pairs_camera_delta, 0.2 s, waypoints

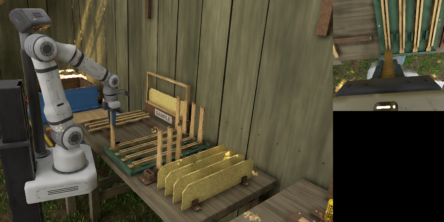R -283 57 1466, -3 94 35, 59 30 -75, 26. Base. Camera 748, 3 -94 -34

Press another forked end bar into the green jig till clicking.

position x=-1 y=+7 z=+2 rotation rx=+0.0 ry=+0.0 rz=-0.1 grip=-26 | base forward=+0 left=+0 turn_left=+0.0
